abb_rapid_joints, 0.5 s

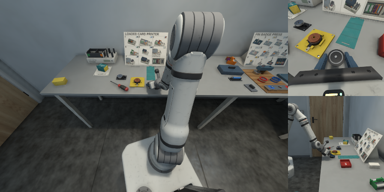R joints 23 18 137 127 32 26, 554 -105 20, 76 14 -63, 19 -98 1, 57. Torso joints 339. Base. Camera -3 127 567, 62 -19 -76, -30 -95 0
MoveAbsJ [22.8,17.8,136.7,126.5,31.8,25.7], vmax, fine, tool0;
g_MoveTo 56.7;
Set_torso [339.4];
Set_base [0.0,0.0,0.0];

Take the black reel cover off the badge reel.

MoveAbsJ [22.8,17.8,136.8,126.6,31.8,25.7], vmax, fine, tool0;
g_MoveTo 67.7;
Set_base [0.3,0.0,0.0];
